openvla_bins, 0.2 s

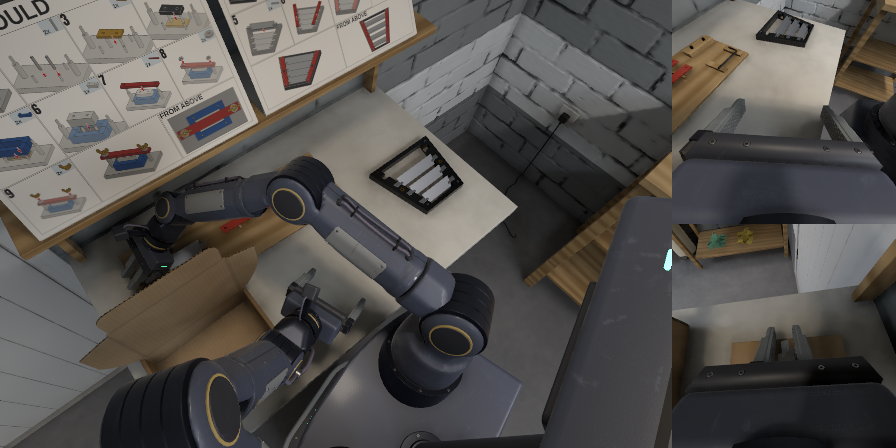R -463 123 924, -62 70 36, -59 -72 36, 24. L -1 135 846, 43 -35 83, 85 48 -23, 110. Base. Camera 1755, 4 -48 -88

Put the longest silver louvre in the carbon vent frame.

128 133 135 132 132 125 55 128 128 128 128 128 128 255 128 128 128
